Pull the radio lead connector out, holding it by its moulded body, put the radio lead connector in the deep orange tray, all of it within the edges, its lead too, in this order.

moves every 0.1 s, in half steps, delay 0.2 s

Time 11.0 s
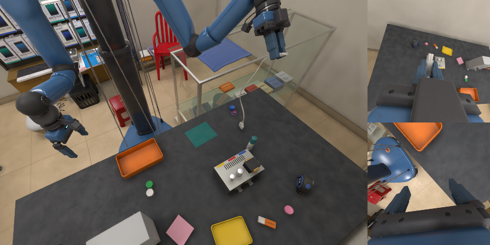C553 R389646336508600496496496400094e364610412 L572578371522564426409487462016e507599433

L498478500
L496454498500502498500
L489442493499506494500
L479440487495508491500
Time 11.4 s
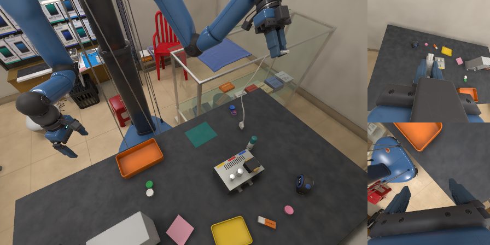C553 R389646336508600496496496400094e364610412 L571574371522564426408487462016e510597431

L468440482493510487500
L456442477494514485500
L445454471494520483500
L436468466494524483500
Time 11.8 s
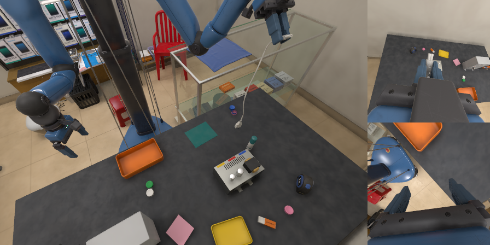C553 R389646336507600496496496400094e364610412 L566562367522560423405493468016e513595429

L424482461494526483500
L415492455496530483500
L401498452496534483500
L391500451498536484500
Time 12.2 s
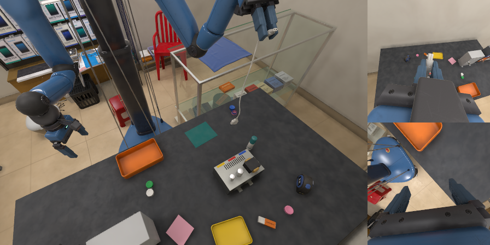C553 R389646336507600496496496400094e364610412 L548556358513554417401507489016e509596424

L379500451498540484500
L369500452496544481500
L362500457492546481500
L360500461492546483500
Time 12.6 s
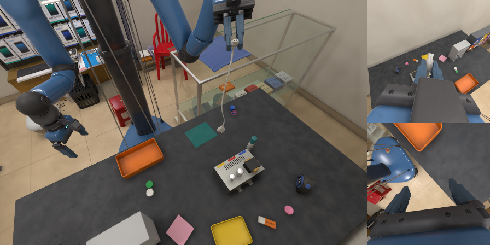C553 R389646336507600496496496400094e364610412 L522556347495551414404521518016e500599419

L359500467494546483500
L358500471494546483500
L360502477494544483500
L361502483494544485500
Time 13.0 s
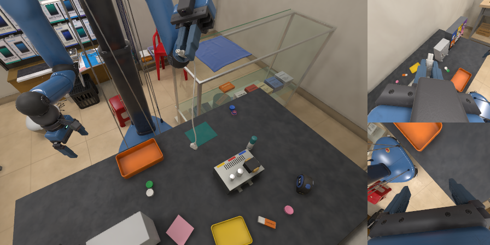C553 R389646336507600496496496400094e364610412 L491556339472549418419535548016e489601414

L370500488493542487500
L382500494492538487500
L394502497491536489500
L405502501493532491500
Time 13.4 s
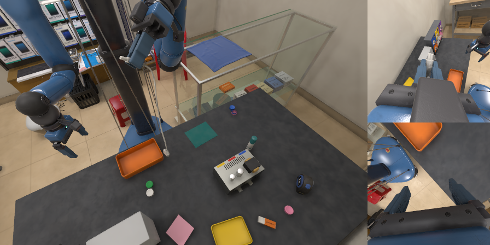C553 R389646336507600496496497400094e364610412 L462557336454550427442546567016e479601410

L417500502497526492500
L427500501501524492500
L439502501501520494500
L451502502501516494500
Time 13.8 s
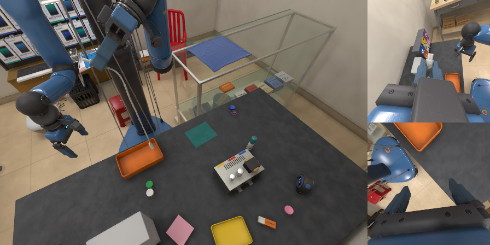C553 R389646336507600496496496400094e364610412 L443557336442551437461551577016e472600406

L463500504500514496500
L475502503500510498500
L495510505502504498500
L511518507504500498500
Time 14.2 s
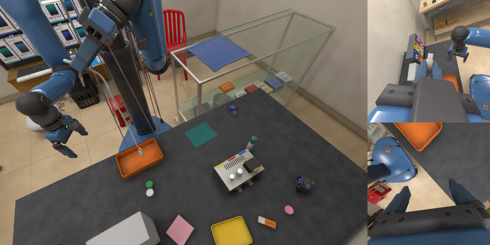C553 R389646336508600496496497400094e364610412 L434558336438554443471552580016e469599404

L517522506504500498500
L516526504506498497500
L510532497508496497500
L503536490510496497500
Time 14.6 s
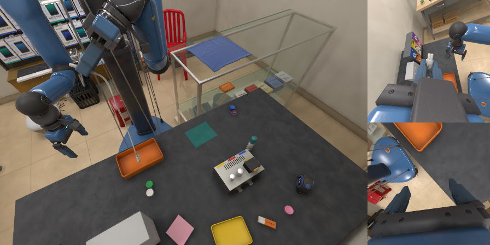C553 R389646336508600496496496400094e364610412 L437563338439557445471549582016e469601407

L488540482511496495500
L473542475511494495500
L465544472513494493500
L463546471513496492500
